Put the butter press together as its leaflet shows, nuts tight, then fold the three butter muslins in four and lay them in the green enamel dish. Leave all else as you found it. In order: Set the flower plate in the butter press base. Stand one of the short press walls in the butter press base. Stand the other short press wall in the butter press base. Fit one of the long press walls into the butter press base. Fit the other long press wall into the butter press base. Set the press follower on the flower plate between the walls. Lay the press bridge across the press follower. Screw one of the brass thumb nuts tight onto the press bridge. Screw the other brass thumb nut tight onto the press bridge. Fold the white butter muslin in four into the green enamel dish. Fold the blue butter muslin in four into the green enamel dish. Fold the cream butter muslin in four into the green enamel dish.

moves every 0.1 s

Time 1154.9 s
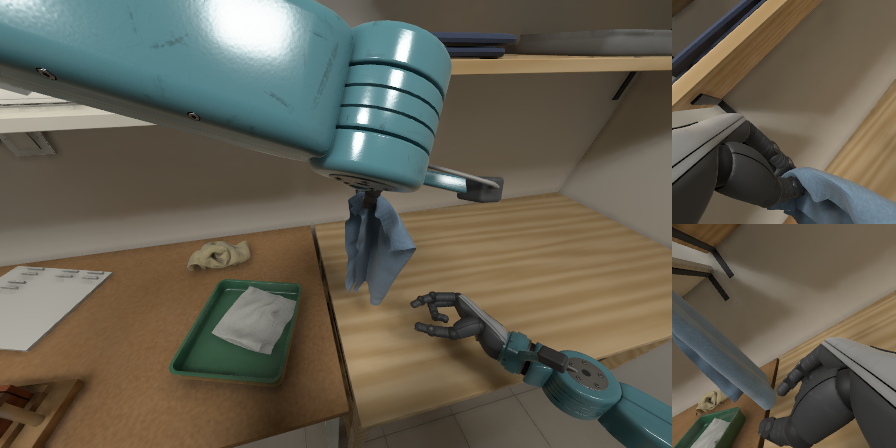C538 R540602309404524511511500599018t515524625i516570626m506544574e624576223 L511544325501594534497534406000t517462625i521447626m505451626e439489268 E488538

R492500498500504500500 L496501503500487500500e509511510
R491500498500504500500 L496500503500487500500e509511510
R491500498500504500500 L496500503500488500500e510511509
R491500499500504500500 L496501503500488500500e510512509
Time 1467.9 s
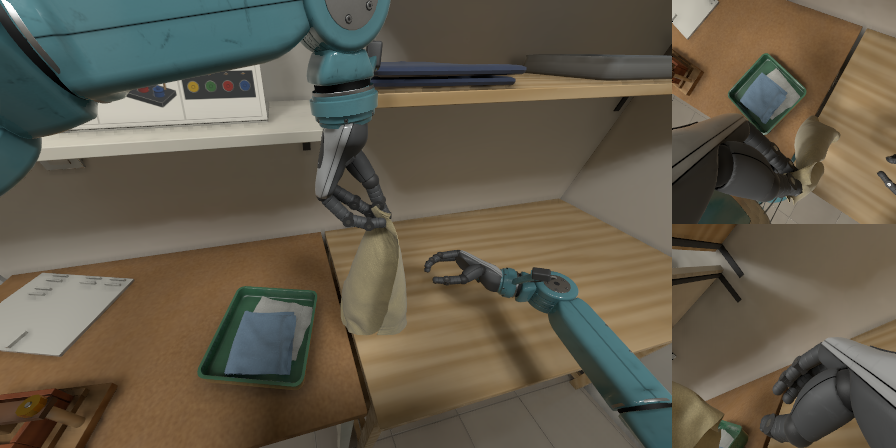C538 R558604338403520484484500599025t515527625i521567625m504567625e608598250 L514545314569572492572431491000t516459626i521448626m504452624e438505281 E488538

R499499500 L500499500500511500500
R499499500500499500500 L500500500500512500500e503498499
R499499501 L501500500500513501500e505495497
R499499501 L502500500500513501500
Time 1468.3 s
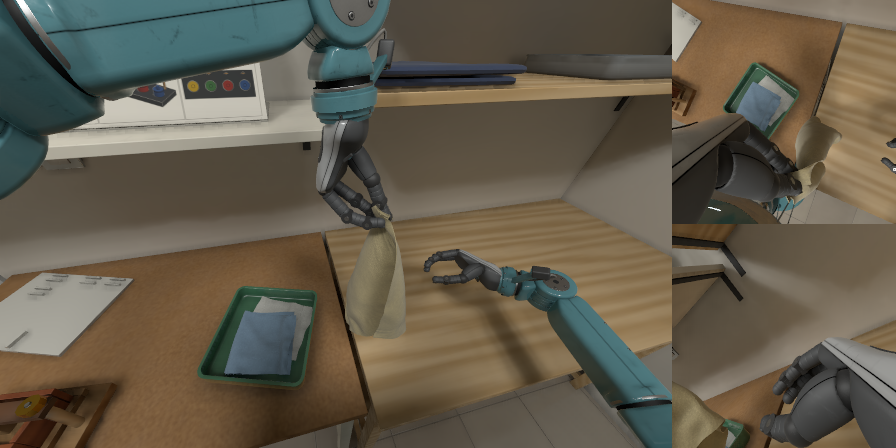C538 R558604338404520483482500598025t515527625i521567625m504567625e608598251 L514545313566573480569431478000t516459626i521448626m504452624e440505281 E488538

R498500501500499500500 L501500500500513501500
L500500500500514501500
R498500501 L501500500501514501500
R498500500500499501500 L502500499501514501500
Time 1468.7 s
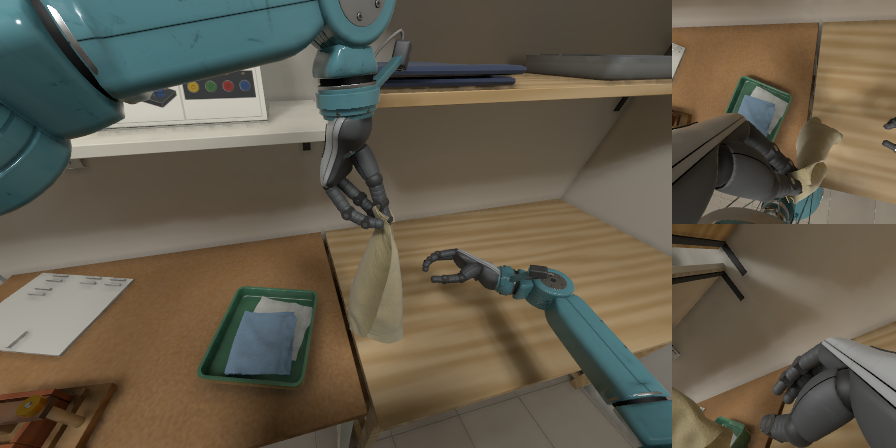C538 R557604338404520482481500598025t515527625i521567625m504567625e607598251 L515545313559574467565433464000t516459625i521448626m504452624e442506281 E488538

L501499499500513501500
R498499501500499500500 L501500500500513500500
R498499501500498500500 L501500500501514500500
R498499501 L501500500501514501500e508498499
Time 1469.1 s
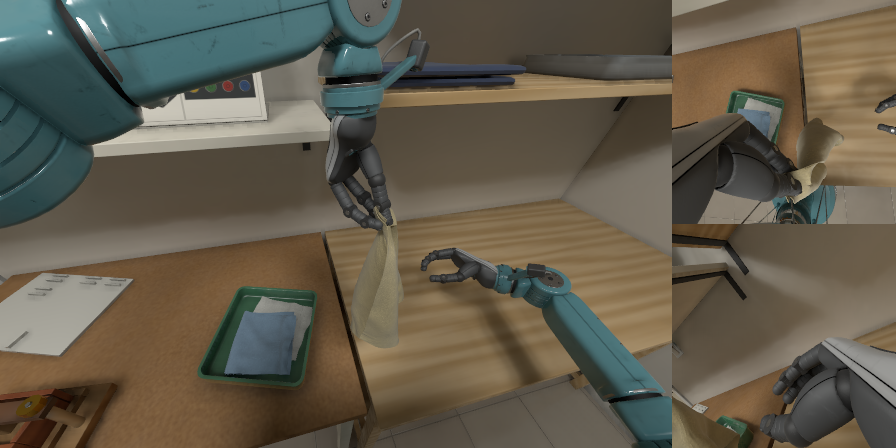C538 R556604338404519480479500598025t515527625i521567625m504567625e607598253 L515545312551575457557433451000t515458625i521448626m504452624e444508282 E488538

R498500501499499500500 L502500500501513501500
R498500501499498500500 L502499499501513500500e507494497
R498499501500498501500 L501500500501514500500
R498499501500498501500 L501500500501514501500
